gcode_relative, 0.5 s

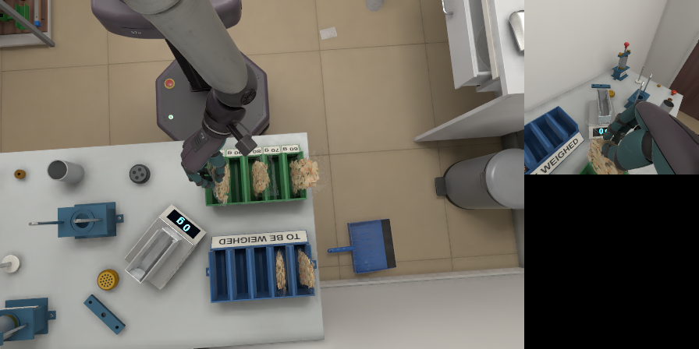R 449 97 290, 43 16 -89, 36 -93 1, 2, tips 15 38 124, 20 55 125, 4 54 125, -13 50 122, -27 52 109. Base. Camera 522 196 1037, -10 1 -99, 6 100 0

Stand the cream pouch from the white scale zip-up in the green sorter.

G91 G1 X-7.2 Y9.0 Z-18.1 A-0.2 B0.0 C2.2 S0.0
